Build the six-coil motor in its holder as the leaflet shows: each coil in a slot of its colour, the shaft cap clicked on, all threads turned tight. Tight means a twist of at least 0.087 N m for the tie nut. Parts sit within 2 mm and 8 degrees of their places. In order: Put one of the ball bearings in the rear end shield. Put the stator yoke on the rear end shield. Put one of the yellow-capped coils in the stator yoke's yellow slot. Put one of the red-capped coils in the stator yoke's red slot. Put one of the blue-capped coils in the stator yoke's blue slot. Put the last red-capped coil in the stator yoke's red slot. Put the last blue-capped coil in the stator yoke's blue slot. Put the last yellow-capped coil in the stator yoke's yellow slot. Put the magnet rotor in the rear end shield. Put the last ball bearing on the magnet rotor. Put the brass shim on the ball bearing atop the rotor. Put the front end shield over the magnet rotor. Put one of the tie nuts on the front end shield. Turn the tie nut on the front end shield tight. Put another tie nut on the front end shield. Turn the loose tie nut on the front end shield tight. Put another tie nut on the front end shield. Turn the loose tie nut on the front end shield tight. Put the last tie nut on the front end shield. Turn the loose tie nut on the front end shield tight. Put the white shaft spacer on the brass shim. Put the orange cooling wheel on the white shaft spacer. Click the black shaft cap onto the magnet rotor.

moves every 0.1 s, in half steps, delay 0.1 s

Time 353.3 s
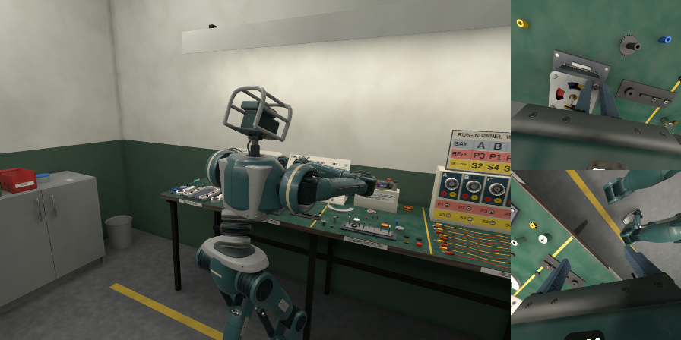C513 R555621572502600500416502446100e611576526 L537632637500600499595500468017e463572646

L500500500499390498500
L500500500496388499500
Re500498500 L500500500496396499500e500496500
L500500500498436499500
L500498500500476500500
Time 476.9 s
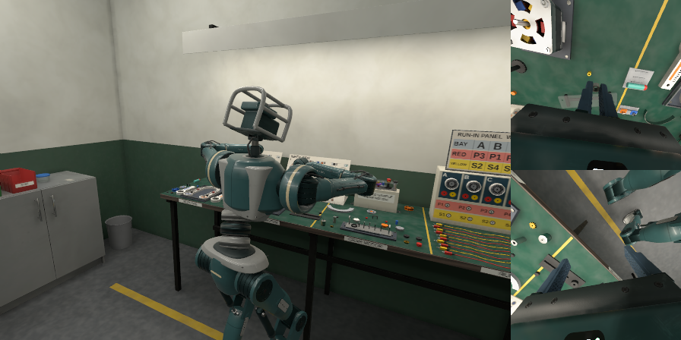C513 R555621572502600500416502446100e612576526 L503619664500600501411499547013e432561641

L565486407498468499500
L563486408499468498500
L559488411497470497500
L554492422496472499500
L536510450498482499500e541488504
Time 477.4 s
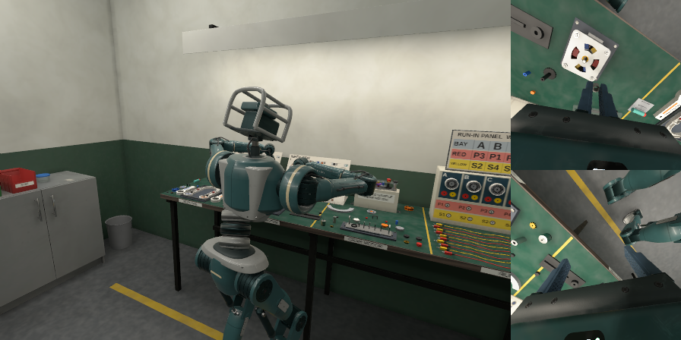C513 R555621572502600500416502446100e612576526 L520615640500600501402500520013e445556643

L514526479
L503522497
L500510500
hold
hold
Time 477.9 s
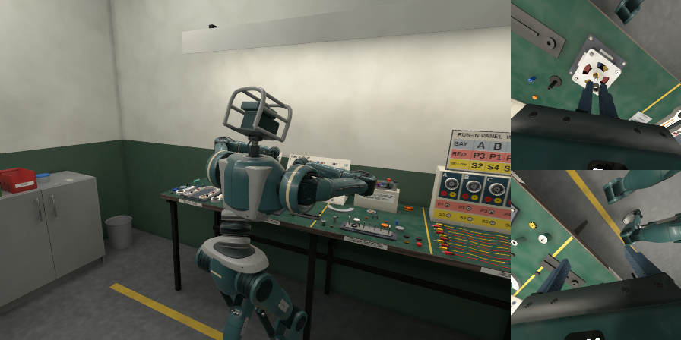C513 R555621572502600500416502446100e612576526 L525619633500600500401500512013e451555644

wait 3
L500516500501500502500
L499530502503500503500
L499534502503500503500
L500528500
L500522500
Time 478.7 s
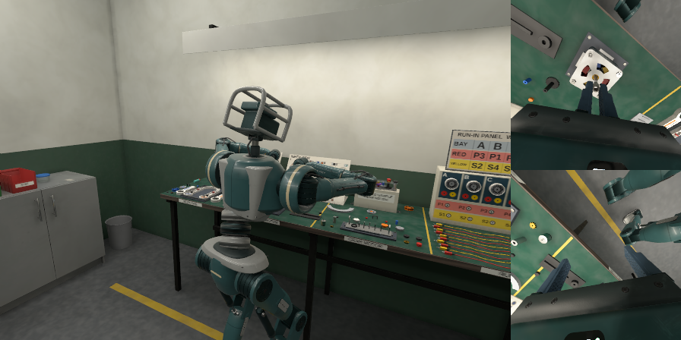C513 R555621572502600500416502446100e612576526 L525623634498600501401498512013e453557644

L500514500
hold
L500502500
hold
hold
L500510500
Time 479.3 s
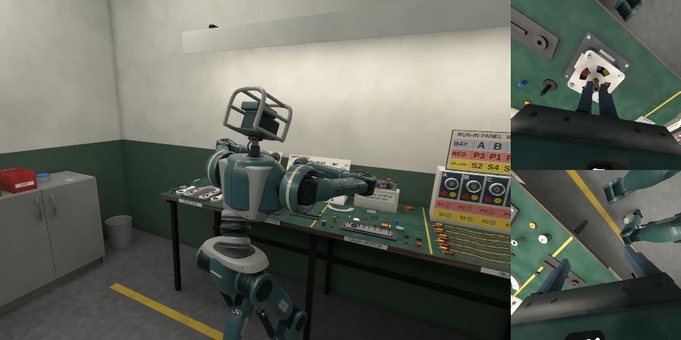C513 R555621572502600500416502446100e612576526 L524627634498600502401498512013e453558645

L500520500
L500526500
L500524500
L500520500
L500514500
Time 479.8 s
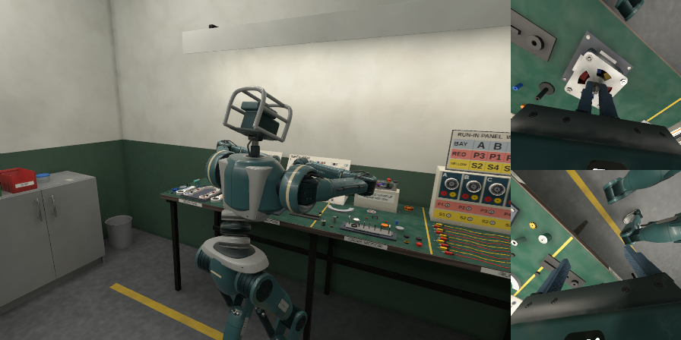C513 R555621572502600500416502446100e612576526 L524632634498600502401498512013e454560645

hold
hold
L500504500500500500510
L500504500500500500505
hold
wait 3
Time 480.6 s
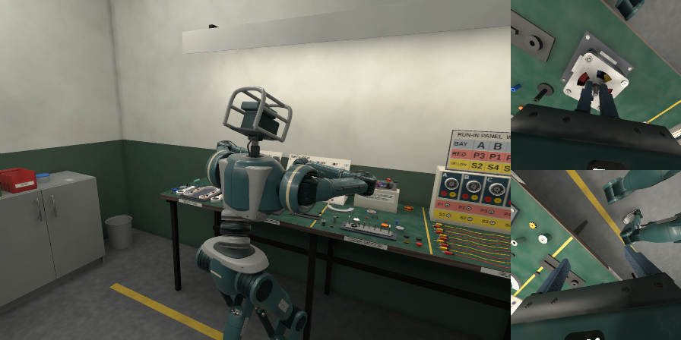C513 R555621572502600500416502446100e612576526 L524633634498600502401498512014e454561645

L500494500
L500484500
L500470500
L500460500e495478496
L500458500
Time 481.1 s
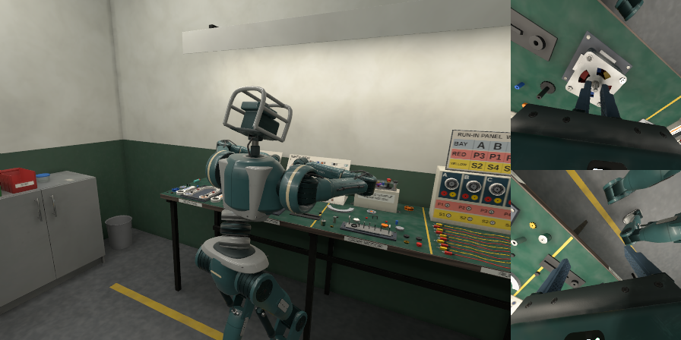C513 R555621572502600500416502446100e612576526 L524630634498600502401498512018e453560645

L500462500
L500476500
L500488500
hold
hold
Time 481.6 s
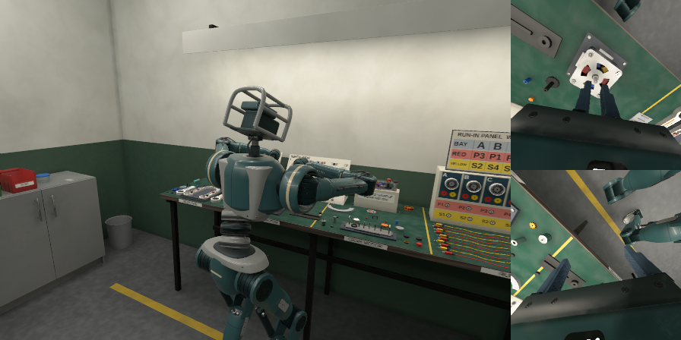C513 R555621572502600500416502446100e612576526 L524622634498600502401498512018e452556644

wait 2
B499502498
B497505496
B495507493
B493510491
B491512488
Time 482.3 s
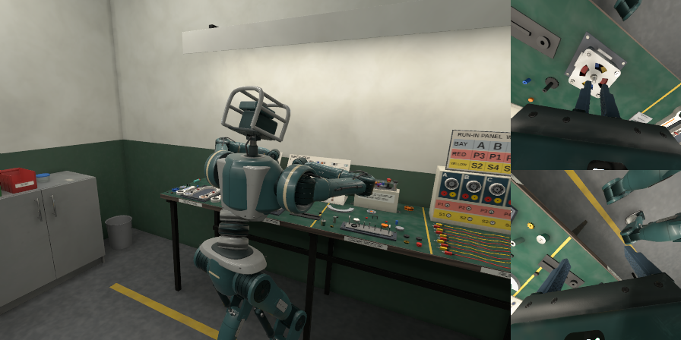C513 R553621571502600500415502448100e610576525 L524622634498600502401498513018e452556645

B490514486
B489516484
B487519481
B485521479
B484523477
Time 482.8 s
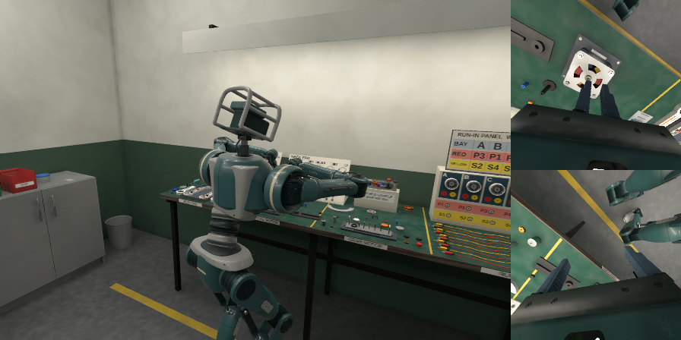C513 R546621569502600500412502453100e600576520 L520622633498600502402498519018e449556648

B483525476
B481527474
B480529472
B479530470
B478532468
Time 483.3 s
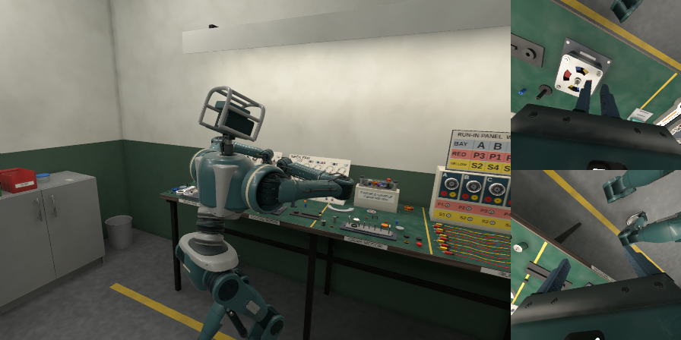C513 R534621567502600500408502460100e583576513 L514622633498600502404498527018e445556654

B477534467
B476536465
B475537464
B474538463
B474539462
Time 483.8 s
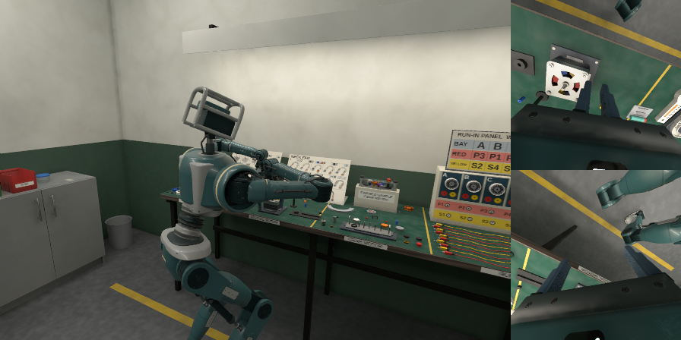C513 R518621565502600500404502472100e560576505 L506622633498600502408498539018e440556663

B473540461
B472541460
B472541460
B472542459
B472542459
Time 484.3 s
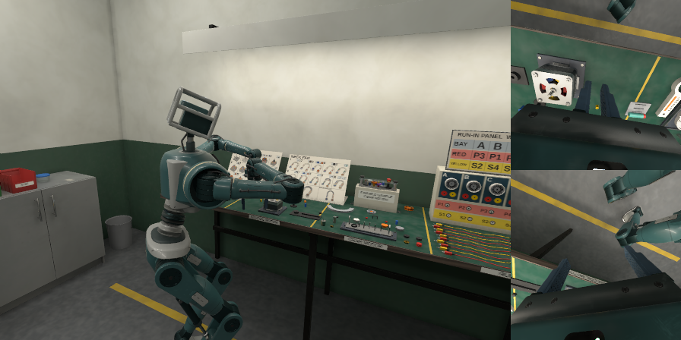C513 R497621566502600499401502488100e532576500 L496622635499600503415498553018e436556674

B472542459
B471543458
B471543458
B471543459
B472542459
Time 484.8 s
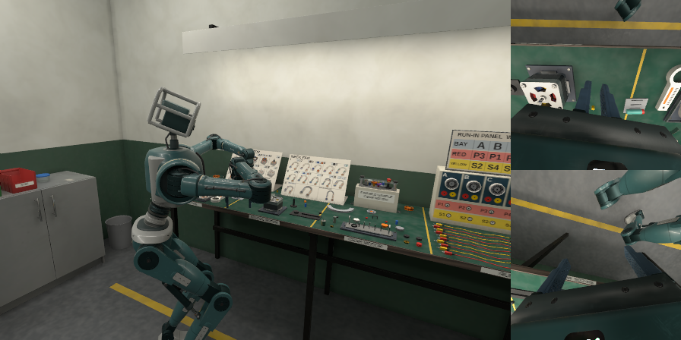C513 R477621570502600499400502503100e502576500 L487622638499600503425498566018e434556686

B472541460
B473541460
B473540461
B474539462
B474538463
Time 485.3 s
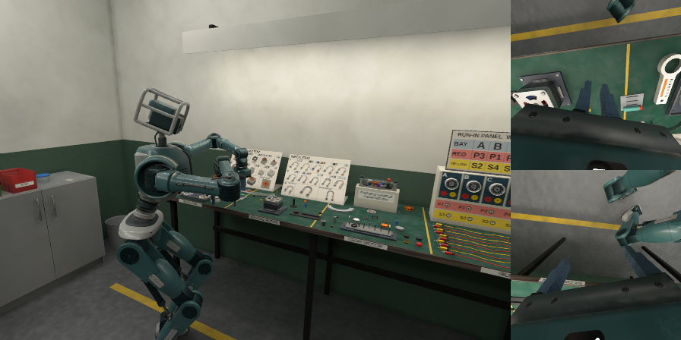C513 R459621576502600499402502518100e473576504 L479622642500600503435498576018e433556698

B475537463
B476536465
B476535466
B477533468
B479531470
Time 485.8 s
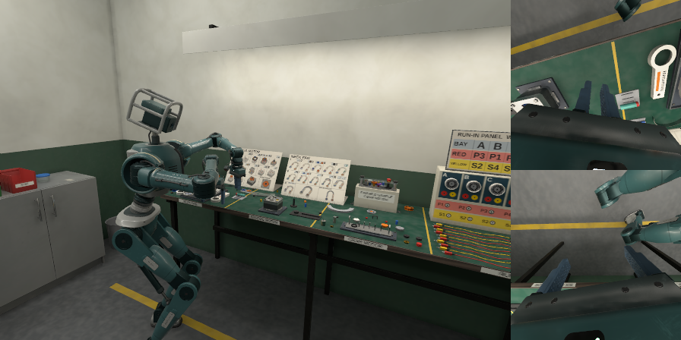C513 R444621584501600498405502530100e448576511 L472622647500600503445498584018e434556708

B480529472
B481527473
B482525474
L500500500 B484524476
B485522479
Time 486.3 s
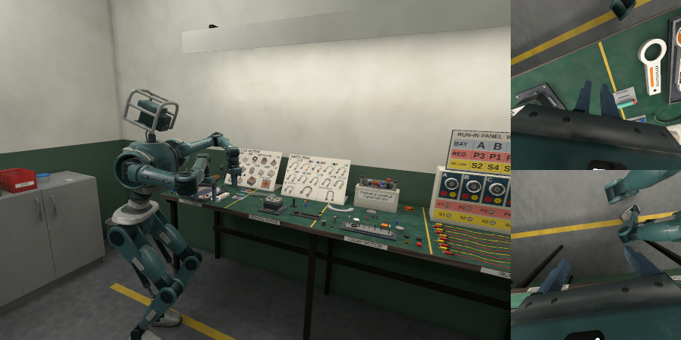C513 R433621592501600498408502540100e429576518 L467622651500600503454498589018e435556716

B486519481
B488517483
B490515486
B491512488
B493510490
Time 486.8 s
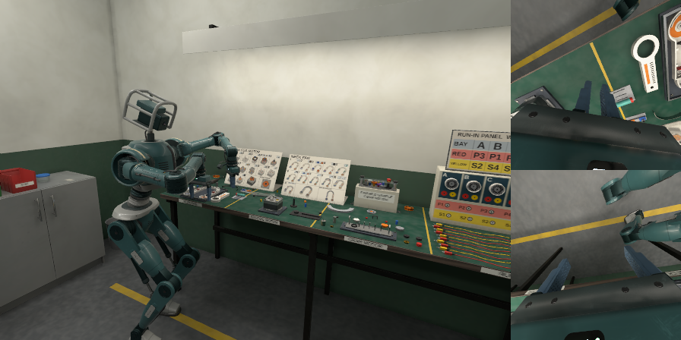C513 R427621597501600498411502545100e417576524 L465622654501600503459498591018e437556722

B495507492
B496505495
hold
hold
hold
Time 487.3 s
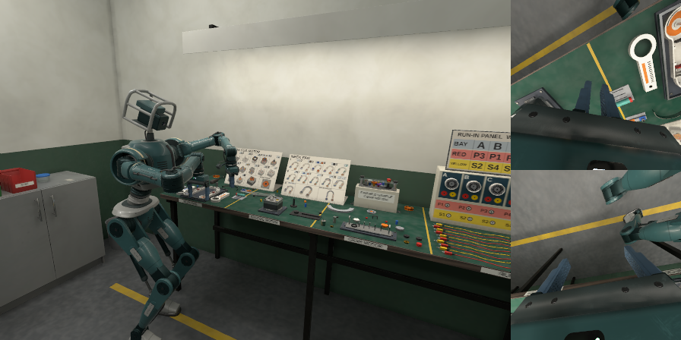C513 R424621599501600498412502547100e412576527 L463622656501600503462498592018e437556724

hold
hold
L496498528500494500505
L493498560500488500513
L489496588500484500500
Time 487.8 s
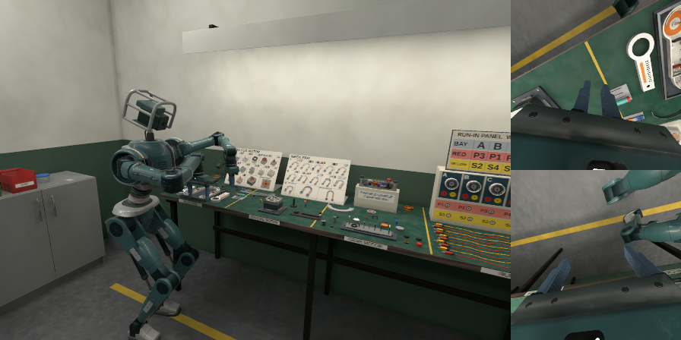C513 R424621599501600498412502547100e412576527 L463622659501600503459498591025e436556725

L487494600498482499508
L487494607498480499500
L487496609500478500508
L487496609502478501500
L487496609500480500507
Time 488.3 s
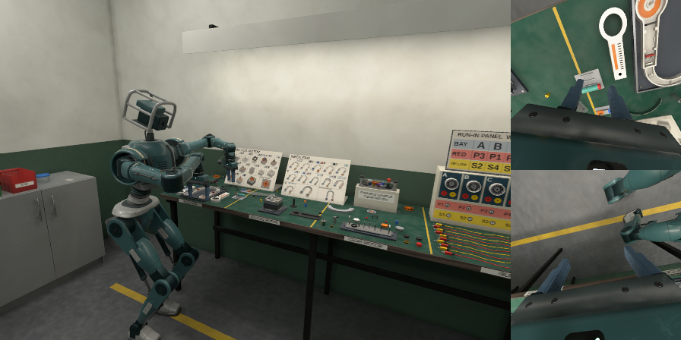C513 R424621599501600498412502547100e412576527 L459621686500600502444499583045e418563745

L487494609500480500500
L484494610500478500508
L486494611502478501500
L487496609502480501507
L487496609500480500500e436534512
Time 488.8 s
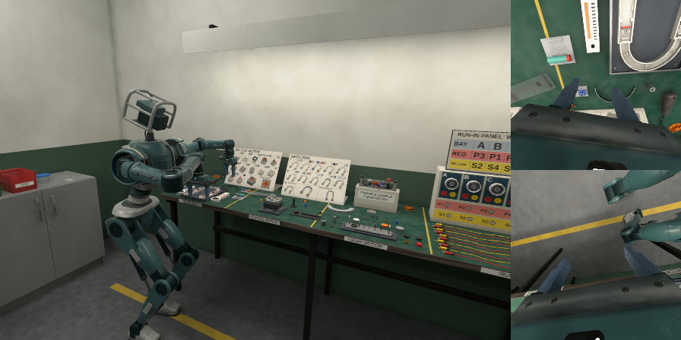C513 R424621599501600498412502547100e412576527 L455619715500600501429499570065e396572756

L485494608500480500508e443534508
L483492608500478500500
L481492607502478501503
L477488608502480501500
L474484603499482502500
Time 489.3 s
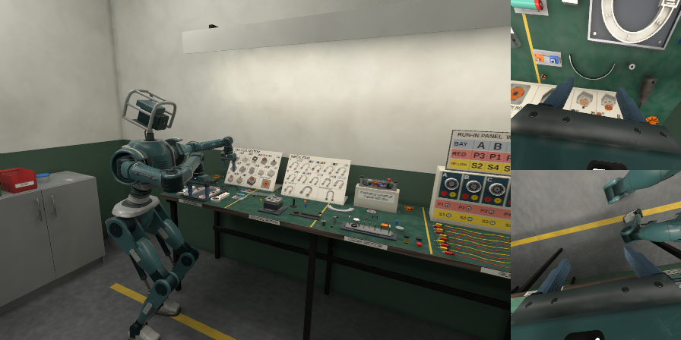C513 R424621599501600498412502547100e412576527 L451617743500600501417499556078e381580758

L468480601500484500500e468500501
L464478600500484500500e466482502
L461474599502484501500e466472502
L461474597502486501500e470466502
L461474597500486500500e477464501
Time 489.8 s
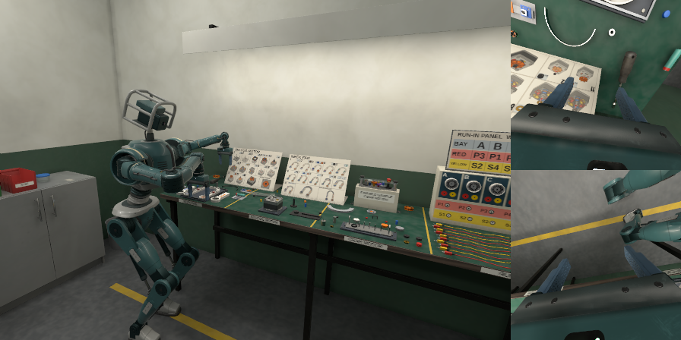C513 R424621599501600498412502547100e412576527 L441611770500600500410500543078e371578759

Re500502500 L461474597500486500500e484460499
L462474595500484500500e492456498
L461474597502484501500e499462498
L461474597502486501500e513464500
L461476597500486500500
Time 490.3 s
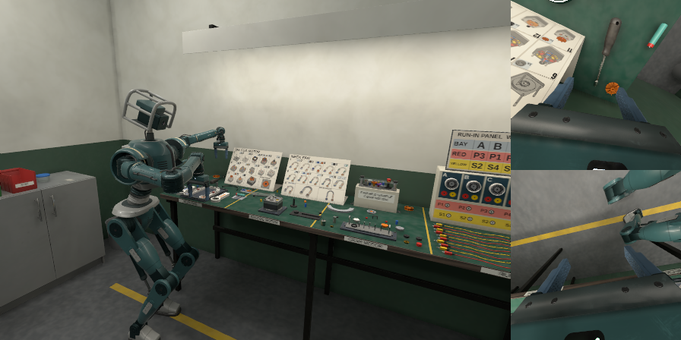C513 R424621599501600498412502547100e412576527 L431604795500600500405500530078e368568758

L459492596500484500500
L456516591502484501500
L460550572502490501500
L467580549
L471598533
